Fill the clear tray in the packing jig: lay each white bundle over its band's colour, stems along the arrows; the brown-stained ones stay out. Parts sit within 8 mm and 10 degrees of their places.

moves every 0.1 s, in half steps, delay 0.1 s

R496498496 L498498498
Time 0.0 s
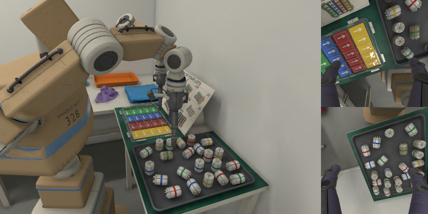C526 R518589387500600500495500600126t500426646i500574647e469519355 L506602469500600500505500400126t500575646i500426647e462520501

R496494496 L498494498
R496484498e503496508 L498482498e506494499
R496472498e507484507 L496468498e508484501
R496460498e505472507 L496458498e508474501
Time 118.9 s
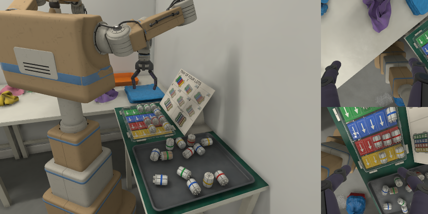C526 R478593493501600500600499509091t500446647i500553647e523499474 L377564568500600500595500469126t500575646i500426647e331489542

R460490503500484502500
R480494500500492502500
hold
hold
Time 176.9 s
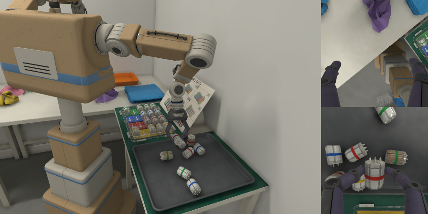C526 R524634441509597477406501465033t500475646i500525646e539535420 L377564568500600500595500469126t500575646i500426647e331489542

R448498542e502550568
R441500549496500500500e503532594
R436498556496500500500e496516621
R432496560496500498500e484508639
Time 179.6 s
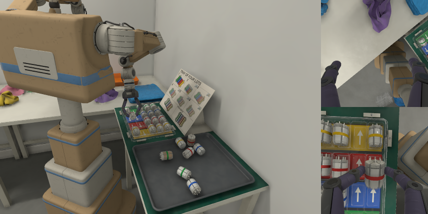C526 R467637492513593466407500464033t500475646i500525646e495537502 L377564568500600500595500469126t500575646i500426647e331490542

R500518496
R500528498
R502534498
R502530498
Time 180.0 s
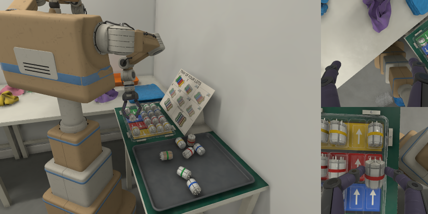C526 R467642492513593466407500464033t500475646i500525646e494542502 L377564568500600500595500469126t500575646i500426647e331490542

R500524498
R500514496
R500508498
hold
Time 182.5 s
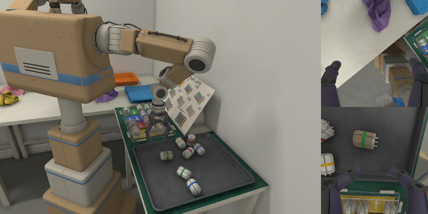C526 R510636431502600494408500462050t500467646i500533646e532529401 L377564568500600500595500469126t500575646i500426647e331490542

R565496402515498506500
R570496395517498504500
R572496391515498504500e424472434
R574498391515498504500
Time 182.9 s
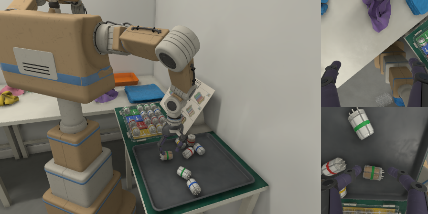C526 R525636409497600504408499461050t500467646i500533646e512521377 L377564568500600500595500469126t500575646i500426647e331490542

R572498391515498504500
R569496395515498504500
R560496411513500505500
R548498426510500503500
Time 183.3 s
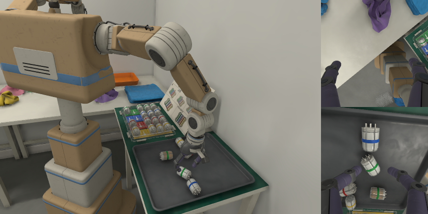C526 R540636388493599515408500460050t500467646i500533646e511521376 L377564568500600500595500469126t500575646i500426647e331490542

R532498448506500501500
R519496470
R506496485500500500500
hold
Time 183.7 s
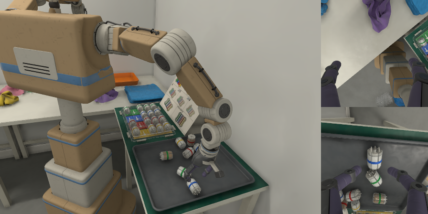C526 R545636380492598519409500460050t500467646i500533646e513524378 L377564568500600500595500469126t500575646i500426647e331490542

hold
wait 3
R496496500
R494496501
hold
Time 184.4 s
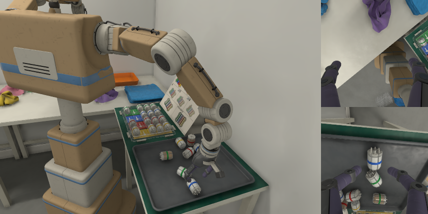C526 R545636380492598518409500460050t500467646i500533646e513523378 L377564568500600500595500469126t500575646i500426647e331490542

hold
hold
R500508500
R500522500
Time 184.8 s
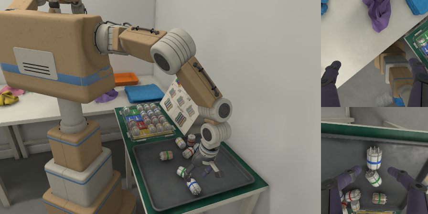C526 R544637380492598518408500460050t500467646i500533646e513524378 L377564568500600500595500469126t500575646i500426647e331490542

R498536500
R498544500e500552502
R498540500e492558497
R496532500e488554497
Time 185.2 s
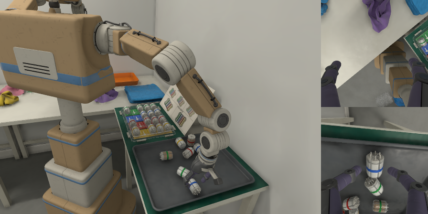C526 R545646381492598519408500460050t500467646i500533646e513534378 L377564568500600500595500469126t500575646i500426647e331490542

R496520500e492540499
R496510500e496524500
R496502500500498500500
hold
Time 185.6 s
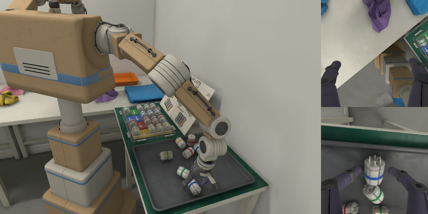C526 R544649381492598519409500459050t500467646i500533646e511540378 L377564568500600500595500469126t500575646i500426647e331490542

hold
Rt500505500i500495500
hold
Rt500505500
Rt500505500i500495500
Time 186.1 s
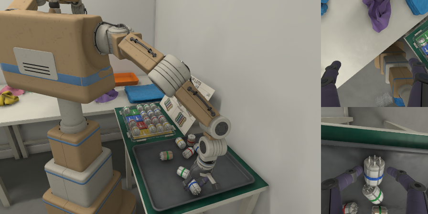C526 R544649381492598518409500459042t500471646i500529646e511540378 L377564568500600500595500469126t500575646i500426647e331490542

Rt500505500i500495500
Rt500505500i500495500
Rt500502499i500497499
Rt500507498i500490497
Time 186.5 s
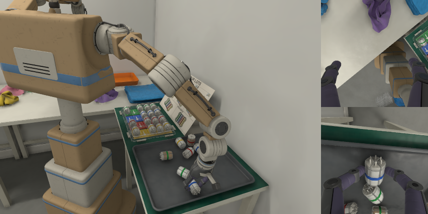C526 R544649381492598518409500459036t500474646i500527647e511540378 L377564568500600500595500469126t500575646i500426647e331490542

Rt500511496i500483495
Rt500512496i500482494
R498494500t500513496
R498480500
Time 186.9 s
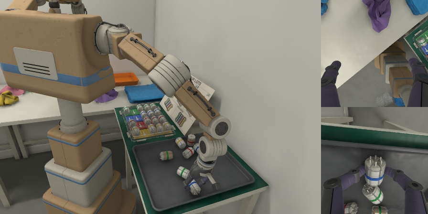C526 R544649381492598518409500459033t500475646i500525646e511540378 L377564568500600500595500469126t500575646i500426647e331490542

R494462503i500482495
R480442522500502500500e471456475
R464430550498502500500e458448469
R446444577496500498500
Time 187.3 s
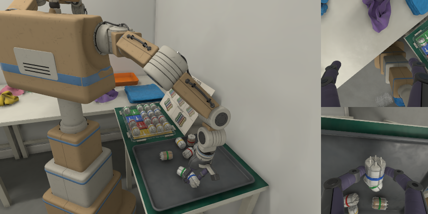C526 R539637389493598516408500460033t500476646i500525646e506531373 L377564568500600500595500469126t500575646i500426647e331490542

R435466598496500498500
R430484605498500498500
R429494603498502498500
R428498607498502498500
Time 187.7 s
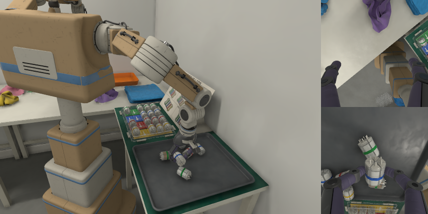C526 R526634409495599513408500460033t500476646i500525646e501529370 L377564568500600500595500469126t500575646i500426647e331489542

R428498605498500500500
R428496607496500500500
R431496601496502498500
R441496585
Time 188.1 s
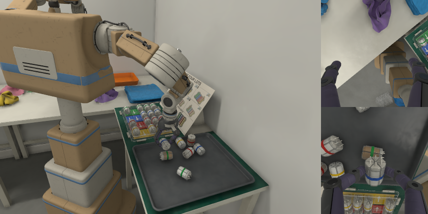C526 R510634434496599510408501461033t500476646i500525646e514534379 L377564568500600500595500469126t500575646i500426647e331489542

R451496568498500500500e578518582
R459496563498500500500e587500613
R459496565498502498500e599476664
R452498572496502498500e589476711
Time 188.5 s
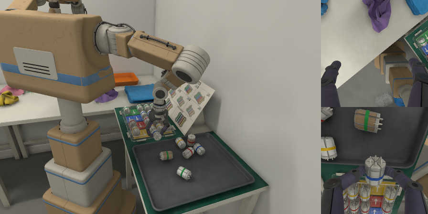C526 R503634447498600508408501462033t500476646i500525646e534534405 L377564568500600500595500469126t500575646i500426647e331490542

R443498579
R434498590496500502500e505520721
R429496601496500500500e470532715
R424496605496502498500e444536692
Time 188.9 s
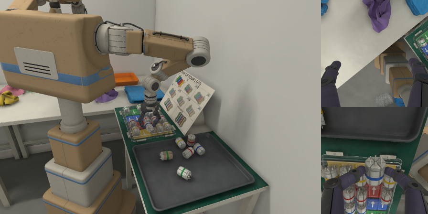C526 R488634469498600505408500462033t500476646i500525646e538537453 L377564568500600500595500469126t500575646i500426647e331490542

R424496605496504498500e426520662
R424496607496502498500
R429496603496502496500
R429498603496502498500
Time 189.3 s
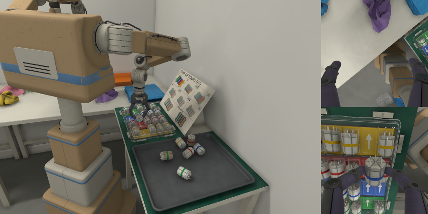C526 R472634492500600501407500463033t500476646i500525646e521539484 L377564568500600500595500469126t500575646i500426647e331489542

R431498601496500498500e416484578
R442500587498500498500
R452504570498500500500
R467508546
